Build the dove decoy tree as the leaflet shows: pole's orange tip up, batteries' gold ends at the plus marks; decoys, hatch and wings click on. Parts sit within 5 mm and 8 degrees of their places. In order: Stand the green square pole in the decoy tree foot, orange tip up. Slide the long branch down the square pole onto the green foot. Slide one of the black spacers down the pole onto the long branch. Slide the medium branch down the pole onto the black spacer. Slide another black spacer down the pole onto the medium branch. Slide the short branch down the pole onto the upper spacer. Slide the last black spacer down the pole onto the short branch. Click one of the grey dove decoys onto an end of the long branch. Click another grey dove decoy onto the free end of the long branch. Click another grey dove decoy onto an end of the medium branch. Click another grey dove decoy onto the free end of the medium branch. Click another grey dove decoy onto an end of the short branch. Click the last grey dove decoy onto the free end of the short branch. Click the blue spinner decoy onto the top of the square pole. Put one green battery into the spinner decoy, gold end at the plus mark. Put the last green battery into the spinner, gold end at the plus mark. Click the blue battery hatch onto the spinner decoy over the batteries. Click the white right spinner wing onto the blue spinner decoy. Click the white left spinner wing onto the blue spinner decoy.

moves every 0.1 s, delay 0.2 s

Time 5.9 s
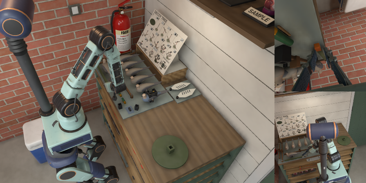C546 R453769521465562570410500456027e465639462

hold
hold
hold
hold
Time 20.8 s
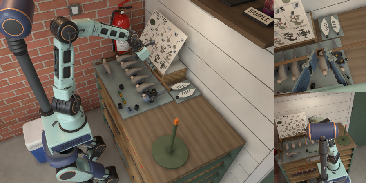C546 R529715505543587522546500411025e432619444

R527482458
R525482456500499500500
R523482454
R520482453
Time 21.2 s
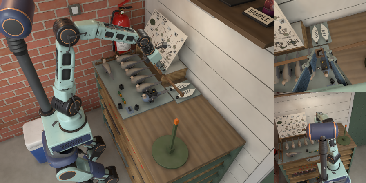C546 R542707487543587522547500412025e434618439

R517483453
R515483451499500499500
R513483449
R510484448
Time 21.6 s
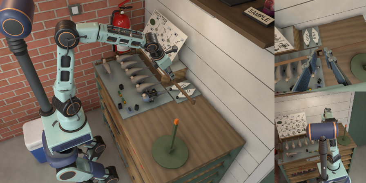C546 R551698463543587523548500412025e436618434

R506486449500500500500
R504486448
R502486447499500500500
R499489448
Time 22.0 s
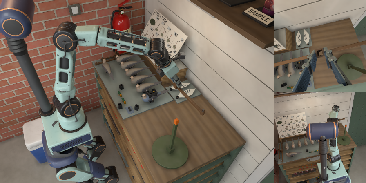C546 R554692443543587523548500412025e437618430

R496490447500500500500e507501496
R494490446500499500500
R491493448
R489496450
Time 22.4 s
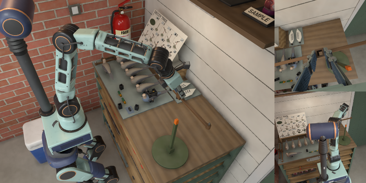C546 R553687419542587524549500413025e440618428

R489500459
R491504471
R495505485
R498502495
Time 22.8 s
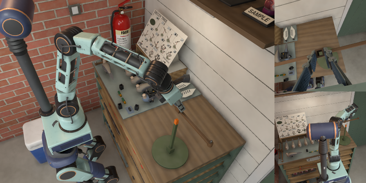C546 R548686399542588524549500413025e442619425

R500500500
R500500501500499500500
R500500500
hold
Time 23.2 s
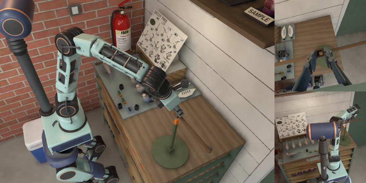C546 R547687397542588523550499413025e442619425

R500501500
R500510500500500501500
R500519499
R500519499
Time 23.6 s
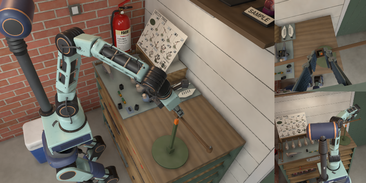C546 R547689397541588524550500413025e443619425

R499517500
R500524500
R500535500
R500544500
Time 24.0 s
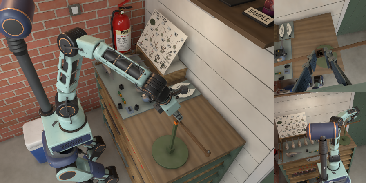C546 R547696397541588524550500413025e445620425

R499551500
R500554500
R500553499
R499553500e527513501
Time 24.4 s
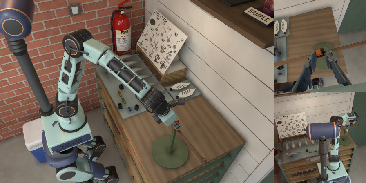C546 R547717397541588524550500413025e452622425

R499552500
R500551500
R500548499
R500535500
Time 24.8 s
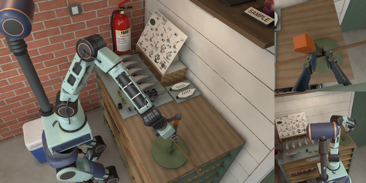C546 R547741397541588524550500413025e465629424

R499523501
R499510501
hold
hold
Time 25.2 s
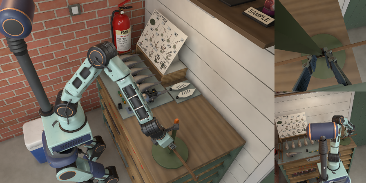C546 R547755397541588524550500413025e471633422

hold
R500501499500500500515
hold
hold
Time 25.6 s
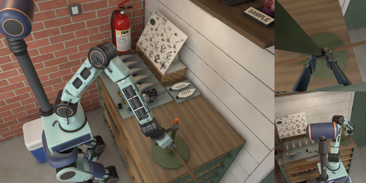C546 R547755397541588524550500413025e471633422

hold
hold
hold
hold
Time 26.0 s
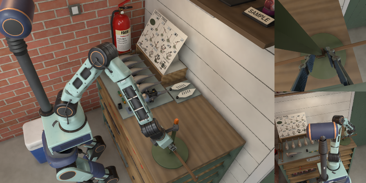C546 R547755396541588524550500413040e471633422

hold
R495488497
R489478494
R486477494500501500500
R484483497500503500493
R474490502500507500500
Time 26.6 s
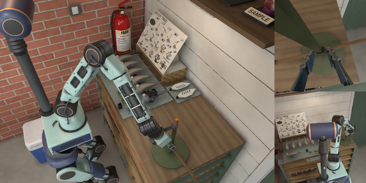C546 R542747394542588523549500413040e465629422

R464496510500510500500
R462500522500512500500
R466502533500513501500
R474503541500513501500
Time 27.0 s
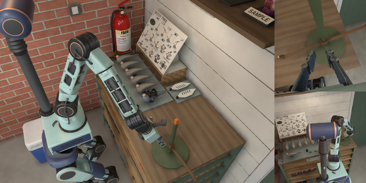C546 R529746399545588517536499407033e449621423

R481503545500512500500
R486503544500511500500
R488503543501510501500
R491503533501508501500
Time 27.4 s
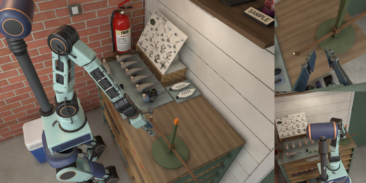C546 R520747418548588508518499402033e433617425

R495502522500505500500
R497501515501504500500
R497501513501503501500
R496501513500503501500e498500511
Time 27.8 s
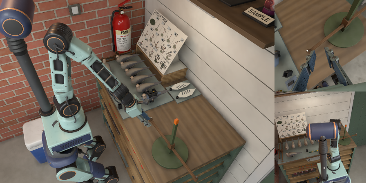C546 R517748429549587504509499400033e430616427

R496501514500503501500
R496501516500504500500
R496501517500504500500
R495502521500505500500
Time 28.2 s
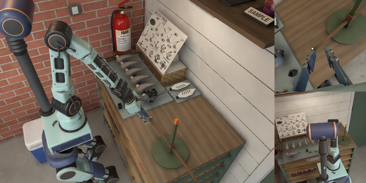C546 R516748435548588502504500400033e429616432

R493502524500506500500e491504531
R492502525500506500500e488506532
R490503529500508500500e482510540
R486506539500510500500e473517553
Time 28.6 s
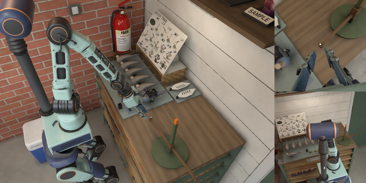C546 R513749445548587498496499400033e425618446

R481508546500512500500e464525560
R479509547500514500500
R481510539501513500500
R486511525501511500500
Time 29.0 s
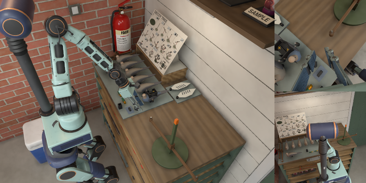C546 R505752466548587487475499403033e410630471

R492509513501508501500
R497504506
R500501501
hold
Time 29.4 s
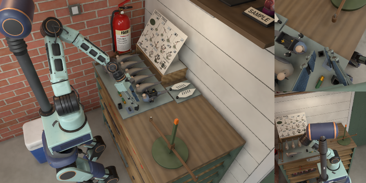C546 R502755471546587483466500406033e402638482

R500500500500500500500
hold
hold
R501512499500501500500
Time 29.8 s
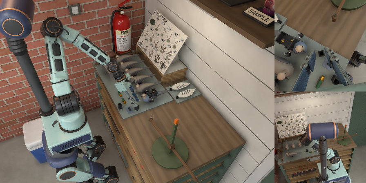C546 R502755471546587483466500406033e402638481

R501523499
R500524500500501500500
R499519500
R499511500
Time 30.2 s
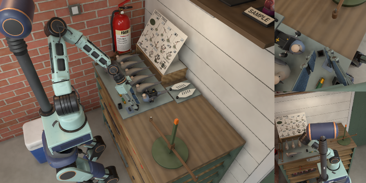C546 R502763471546587482465500406033e407640485

hold
hold
hold
hold
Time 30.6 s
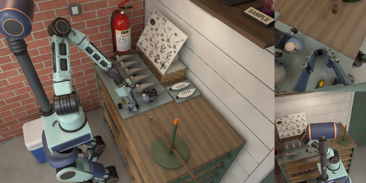C546 R502765471546587483465500406033e410641486

R500500500500500500467
hold
hold
hold
hold
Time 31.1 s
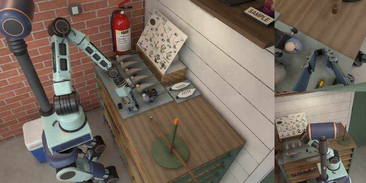C546 R502765471546587483465500406022e410641486

hold
hold
hold
R501488499
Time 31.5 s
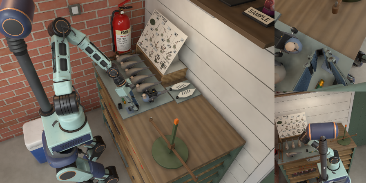C546 R502765471546587483465500406021e410641486

R504476499500498500500
R513470498500495500500
R525469495500492500500
R534467492500491500500
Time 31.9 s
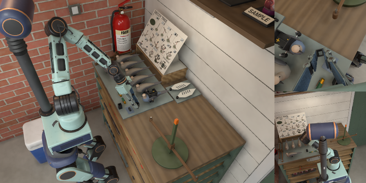C546 R504757471546587485468500405021e407637481

R537467488499491499500
R538468486499491499500
R537469484500491499500
R535469481500491500500
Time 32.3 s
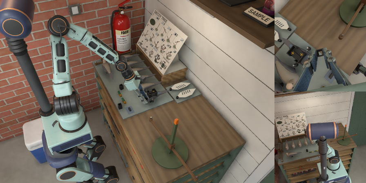C546 R520742466548587490482499402021e417628470

R533468479500491500500
R531468476500491499500
R529468473500491499500e514490468
R527468471500491499500
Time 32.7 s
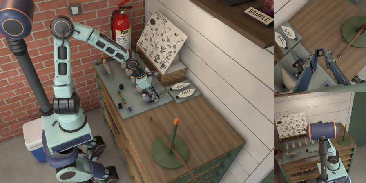C546 R534729456548588497496499400021e426621454

R524469470500491499500
R521469467500491500500
R518470466500491500500
R516470464500490500500
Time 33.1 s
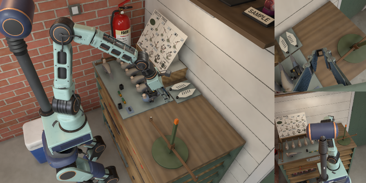C546 R545715443548588504510500400021e431618441

R513470461500490499500
R509472459500490500500
R505473459499491500500
R502474458499490500500
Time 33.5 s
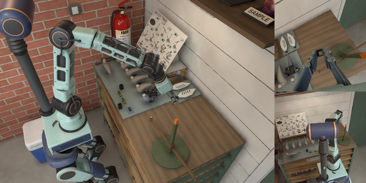C546 R550702426547588512525500403021e435618434

R499476456500490500500
R496479457500490500500
R493482459500490500500
R492489468500491500500
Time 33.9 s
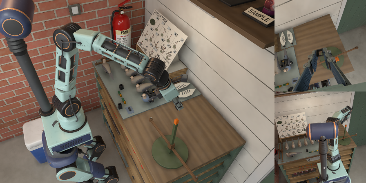C546 R550690404543588519541500409021e440619431

R495497480500492499500
R497500490
R499500497499499500500
hold
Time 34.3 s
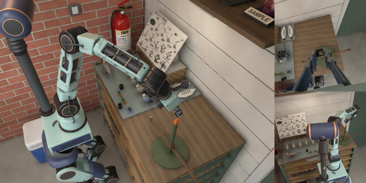C546 R547688397542588524549500413021e445620429

hold
R500509500
R500518500500500501500
R500519500
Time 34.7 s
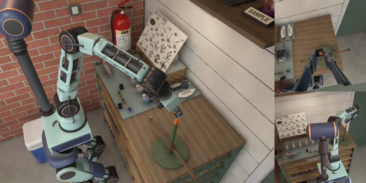C546 R547690397542588523549499413021e445620429

R500514500e504501504
R500511500e503501504
R500511501e502501502
R500507499
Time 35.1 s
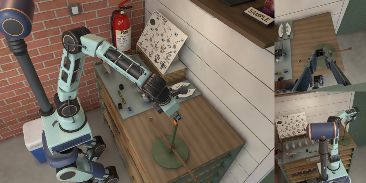C546 R547697397541588523549500413021e447620430

hold
hold
hold
R500511501
R500524500
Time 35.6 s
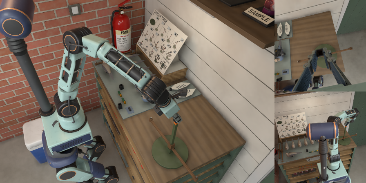C546 R547698397541588523549500413021e448621430

R501535500
R500543500
R499545499
R499546499e520509503
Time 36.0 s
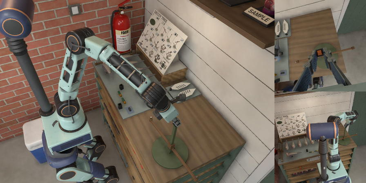C546 R547710397541588523549500413021e452623430

R500547500e523511503
R500546500e522512501
R499542499e521512499
R499537499e519512498
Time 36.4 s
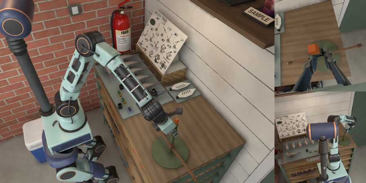C546 R547733397541588523550500413021e462627431

R500527500e515509498
R500518500e510506499
R500508500
hold
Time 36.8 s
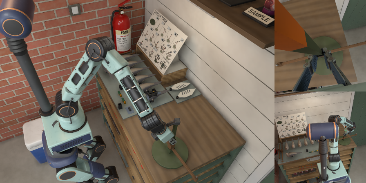C546 R547746397541588523550500413021e469632430

R500501500
hold
R500501500500500500515
hold
hold
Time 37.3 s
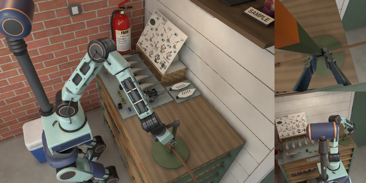C546 R547747396541588523550500413021e469632430

hold
hold
hold
R494488497
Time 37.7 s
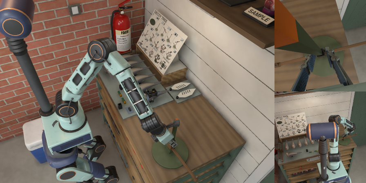C546 R547747396541588523550499413036e469632430

R489474494
R489460494
R493453496
R496448498e471486501
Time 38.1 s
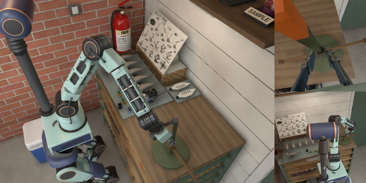C546 R544737395541588523549499413036e461627429

R499446500e474489501
R501448502500499500500e477491499
R502448504500497500500e480492498
R503449510500495500500
